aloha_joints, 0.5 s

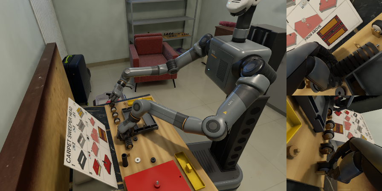R joints 37 27 -12 59 82 -52 -106, 750 -217 53, 66 11 -74, 8 97 21, 2, tips 16 32 124, 24 58 125, 6 44 65, -13 42 58. L joints 41 30 -52 83 23 -72 63, 657 113 40, -9 -1 -100, -98 -16 9, 31, tips 16 -23 124, 26 -70 125, 6 -71 124, -13 -40 63. Torso joints 632. Base. Camera 633 766 748, -10 -82 -56, -99 13 -3
[0.722, 0.526, -0.907, 1.444, 0.395, -1.251, 1.107, 0.32, 0.016, -0.023, 0.124, 0.026, -0.070, 0.125, 0.006, -0.071, 0.124, -0.013, -0.040, 0.063, 0.648, 0.469, -0.205, 1.035, 1.437, -0.905, -1.856, 0.02, 0.016, 0.032, 0.124, 0.024, 0.058, 0.125, 0.006, 0.044, 0.065, -0.013, 0.042, 0.058, 0.632, 0.000, 0.000, 0.000]

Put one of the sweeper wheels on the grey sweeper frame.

[0.765, 0.527, -0.892, 1.640, 0.385, -1.461, 1.185, 0.17, 0.018, -0.037, 0.120, 0.025, -0.061, 0.123, 0.006, -0.065, 0.123, -0.013, -0.041, 0.057, 0.648, 0.470, -0.205, 1.037, 1.438, -0.906, -1.854, 0.00, 0.018, 0.040, 0.122, 0.024, 0.052, 0.123, 0.006, 0.045, 0.065, -0.013, 0.042, 0.058, 0.631, 0.000, 0.000, 0.000]
